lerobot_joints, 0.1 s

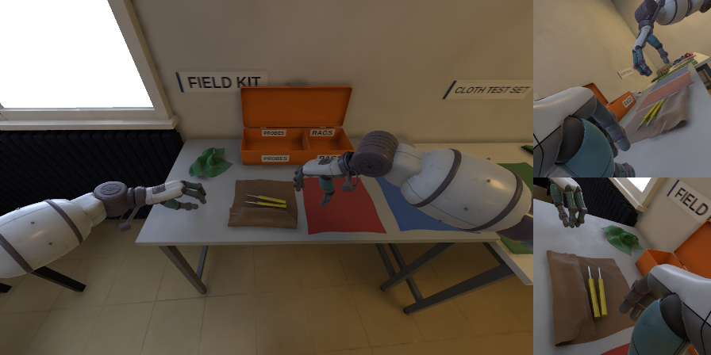R joints 73 58 -59 123 63 -61 14, 615 -150 951, 1 1 -100, 70 71 1, 75, tips 21 10 153, 30 106 155, 6 105 155. L joints 50 67 -49 100 146 -36 -91, 639 260 869, 24 -53 -81, -34 74 -58, 20, tips 21 -38 154, 30 -78 155, 6 -78 154. Torso joints 481. Base. Head 0 45. Camera 196 0 1447, 71 0 -71, 0 -100 0
{"right_j1.pos": 73.3, "right_j2.pos": 58.4, "right_j3.pos": -58.5, "right_j4.pos": 123.1, "right_j5.pos": 63.1, "right_j6.pos": -61.0, "right_j7.pos": 14.3, "right_grip.pos": 63, "right_thumb_x.pos": 20.8, "right_thumb_y.pos": 10.2, "right_thumb_z.pos": 152.9, "right_index_x.pos": 29.8, "right_index_y.pos": 105.9, "right_index_z.pos": 154.7, "right_middle_x.pos": 6.1, "right_middle_y.pos": 105.5, "right_middle_z.pos": 154.8, "left_j1.pos": 49.7, "left_j2.pos": 67.0, "left_j3.pos": -48.7, "left_j4.pos": 100.3, "left_j5.pos": 145.7, "left_j6.pos": -36.1, "left_j7.pos": -90.7, "left_grip.pos": 17, "left_thumb_x.pos": 21.3, "left_thumb_y.pos": -38.1, "left_thumb_z.pos": 153.6, "left_index_x.pos": 29.9, "left_index_y.pos": -78.0, "left_index_z.pos": 155.0, "left_middle_x.pos": 5.8, "left_middle_y.pos": -78.4, "left_middle_z.pos": 154.4, "t1.pos": 481.1, "forward.pos": 0.0, "left.pos": 0.0, "turn_left.pos": 0.0, "pan.pos": 0.1, "tilt.pos": 45.1}

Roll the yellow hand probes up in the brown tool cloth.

{"right_j1.pos": 73.8, "right_j2.pos": 57.7, "right_j3.pos": -59.0, "right_j4.pos": 122.5, "right_j5.pos": 63.9, "right_j6.pos": -61.8, "right_j7.pos": 12.6, "right_grip.pos": 60, "right_thumb_x.pos": 21.8, "right_thumb_y.pos": 13.2, "right_thumb_z.pos": 153.9, "right_index_x.pos": 29.7, "right_index_y.pos": 105.5, "right_index_z.pos": 154.7, "right_middle_x.pos": 6.1, "right_middle_y.pos": 104.0, "right_middle_z.pos": 154.8, "left_j1.pos": 52.2, "left_j2.pos": 67.4, "left_j3.pos": -51.2, "left_j4.pos": 101.4, "left_j5.pos": 142.1, "left_j6.pos": -35.2, "left_j7.pos": -86.9, "left_grip.pos": 17, "left_thumb_x.pos": 21.4, "left_thumb_y.pos": -38.0, "left_thumb_z.pos": 153.6, "left_index_x.pos": 29.9, "left_index_y.pos": -77.2, "left_index_z.pos": 155.0, "left_middle_x.pos": 5.9, "left_middle_y.pos": -78.4, "left_middle_z.pos": 154.4, "t1.pos": 481.1, "forward.pos": -0.1, "left.pos": 0.0, "turn_left.pos": 0.0, "pan.pos": 0.1, "tilt.pos": 45.0}
